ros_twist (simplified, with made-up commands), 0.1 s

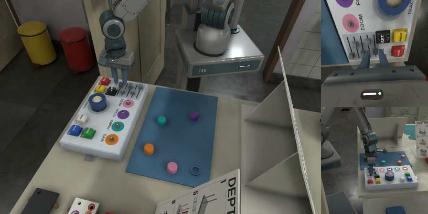R 271 -428 68, 0 0 -100, -39 -92 0, 23. Camera 959 -400 645, -67 12 -73, 17 99 1

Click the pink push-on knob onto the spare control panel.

twist: {linear: {x: 0.187, y: 0.068, z: 0.041}, angular: {x: 0.02, y: -0.01, z: -0.02}}
gripper: {position: 0.042}
